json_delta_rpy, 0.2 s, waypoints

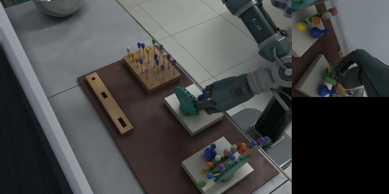R 523 14 985, 6 -60 -80, 100 3 5, 2, tips 15 38 124, 24 54 125, 5 56 125, -10 43 56, -22 42 51. Base. Camera 905 301 1585, -32 -52 -79, -85 53 0

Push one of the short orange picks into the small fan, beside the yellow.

{"arm": {"position": {"x": -0.3, "y": -1.9, "z": -1.9}, "rotation": {"roll": 0.5, "pitch": 0.0, "yaw": -0.2}, "grip": 0.10, "thumb": {"thumb_x": 0.1, "thumb_y": -4.8, "thumb_z": 0.4}, "index": {"index_x": 0.3, "index_y": 4.6, "index_z": 0.3}, "middle": {"middle_x": -0.1, "middle_y": 4.2, "middle_z": 0.3}, "ring": {"ring_x": -0.3, "ring_y": -0.6, "ring_z": 0.2}, "little": {"little_x": 0.7, "little_y": -0.8, "little_z": 0.4}}, "base": {"forward": -0.1, "left": -0.5, "turn_left": 0.0}}
